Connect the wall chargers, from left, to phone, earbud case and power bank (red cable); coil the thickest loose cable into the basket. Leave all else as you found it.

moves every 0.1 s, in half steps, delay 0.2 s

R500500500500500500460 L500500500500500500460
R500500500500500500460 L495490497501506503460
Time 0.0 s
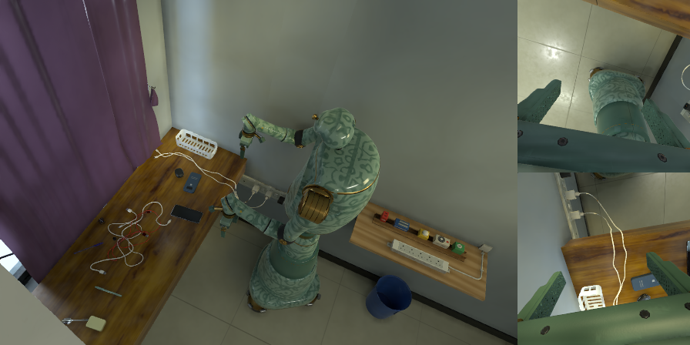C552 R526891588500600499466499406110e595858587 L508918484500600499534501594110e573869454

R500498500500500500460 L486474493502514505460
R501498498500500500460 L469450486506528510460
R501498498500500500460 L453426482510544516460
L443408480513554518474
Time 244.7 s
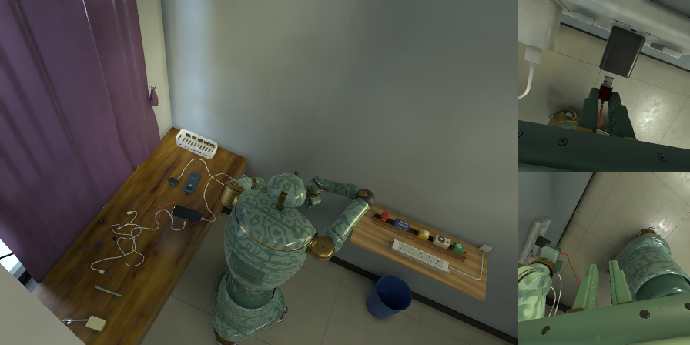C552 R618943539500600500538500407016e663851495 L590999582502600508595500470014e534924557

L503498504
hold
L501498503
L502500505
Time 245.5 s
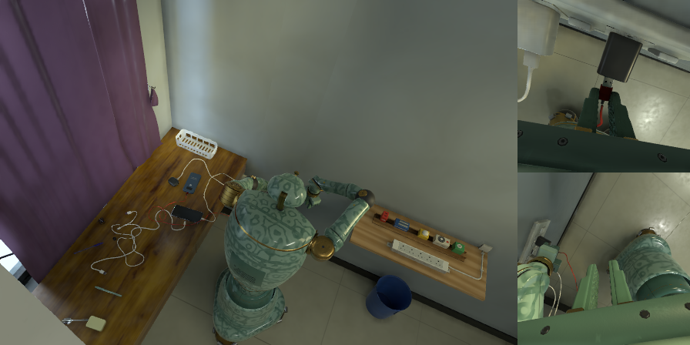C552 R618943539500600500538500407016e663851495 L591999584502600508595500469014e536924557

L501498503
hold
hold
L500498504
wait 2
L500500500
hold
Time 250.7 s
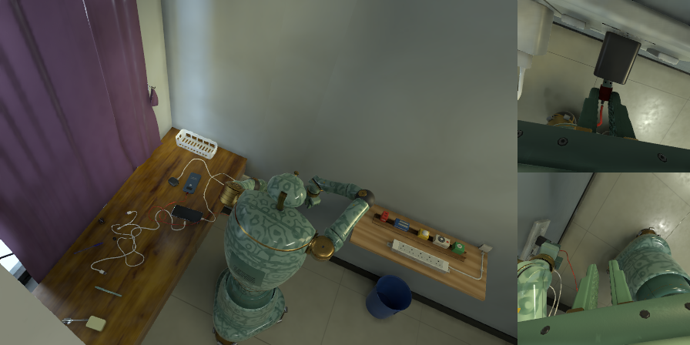C552 R618943539500600500538500407016e663851495 L592999583502600508595500469014e539925554

L500494504494510504500
L499494506494510504500
L496496507496510503500
L496494507498510504500
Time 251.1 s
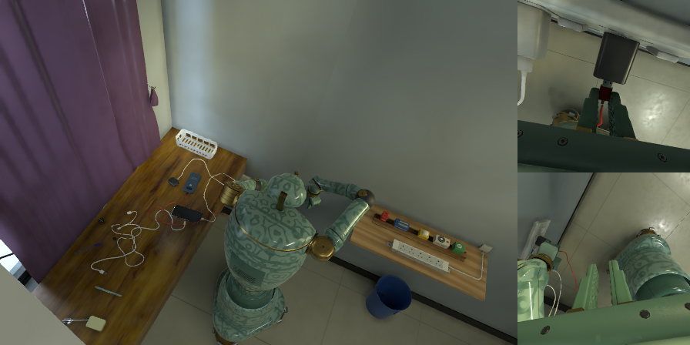C552 R618943539500600500538500407016e663851495 L592999583500600503593502463014e542924553

L495494509497510505500
L497494510496508503500
L497496505
hold
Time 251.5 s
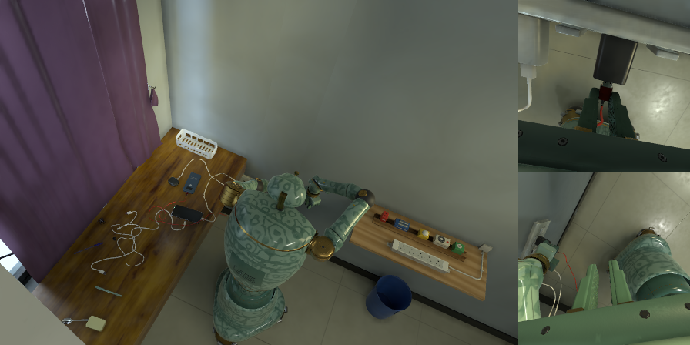C552 R619943539500600500538500407016e663851495 L591999584497600500590502457014e545923552

L498498504
hold
hold
L501498507502498501500
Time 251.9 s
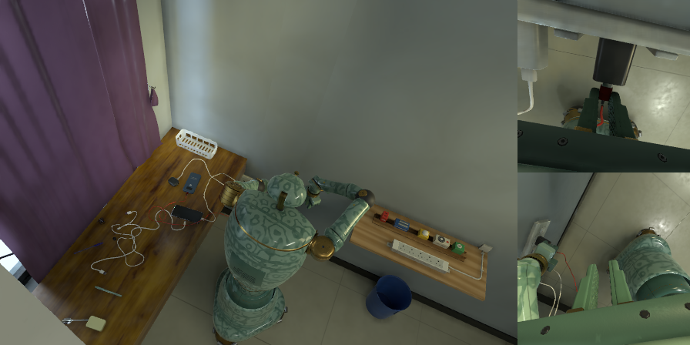C552 R618943539500600500538500407016e663851495 L591999584497600499590502456014e545923552

L502498510503498499500
L503496511504496497500
L504496513
L504498513506496496500
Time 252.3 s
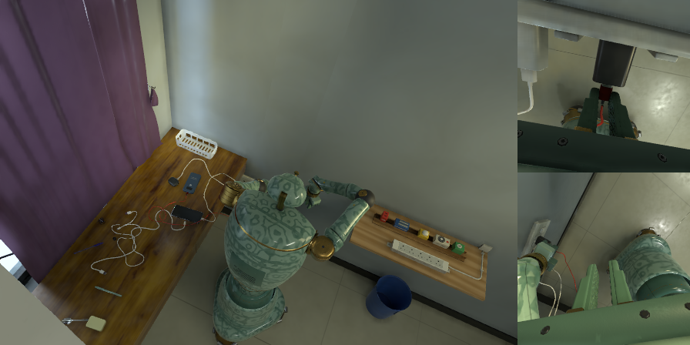C552 R618943539500600500538500407016e663851495 L591999585498600499590502457014e546923551

L505496516
L506496519505498496500
L508496520505498496500
L508496520507498495500
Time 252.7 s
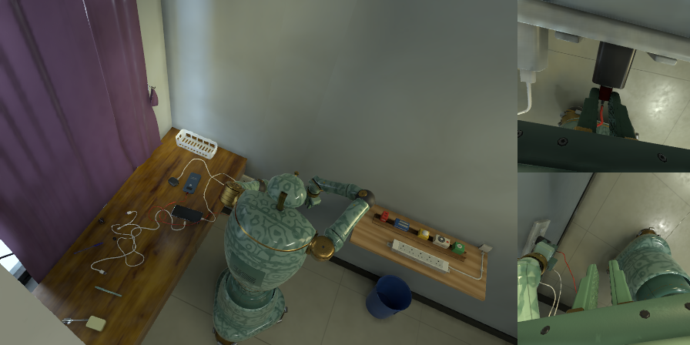C552 R618943539500600500538500407016e663851495 L592999585499600499591501459014e547923550

L506496519
hold
hold
L504496518508500497500
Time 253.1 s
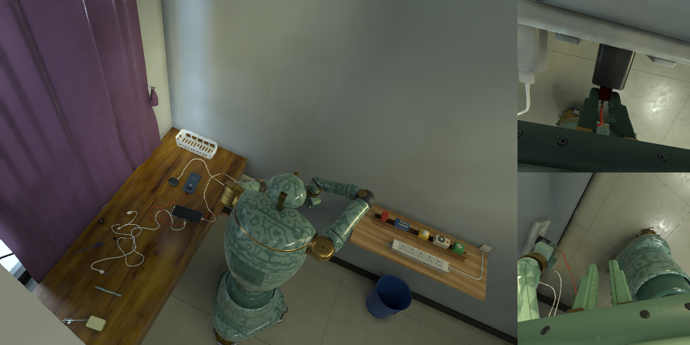C552 R618943539500600500538500407016e663851495 L592999585500600500591500460014e547923550

L505496516
L504496513509498496500
hold
hold
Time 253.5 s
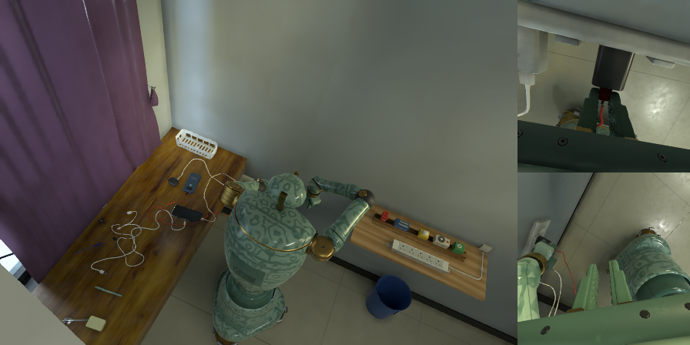C552 R618943539500600500538500407016e663851495 L592999586501600502592500460014e544923552

L503496511506500496500
hold
hold
L505496512503498499500
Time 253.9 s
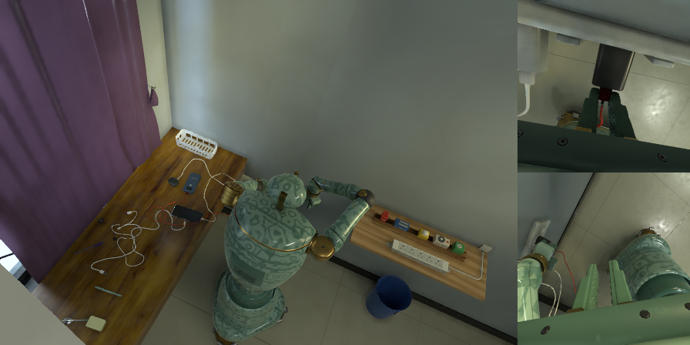C552 R618943539500600500538500407016e663851495 L592999586502600504591500460014e542924553

L504496513500496500500
L506496514500496500500
L505496512500496500500
hold
